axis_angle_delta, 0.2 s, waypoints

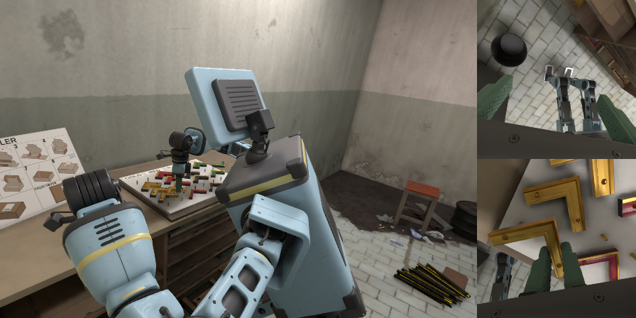R 454 -195 946, 0 0 -100, 26 -97 0, 15. L 371 382 1043, 1 -26 -97, 0 -97 26, 110. Base. Camera 64 816 1486, 14 -93 -34, -98 -19 11

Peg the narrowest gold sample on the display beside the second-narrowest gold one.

right position: -0.1 -0.1 -0.5; rotation: 0.17 -0.11 -0.98 0.1; gripper: 0.0
left position: 0.0 0.0 0.0
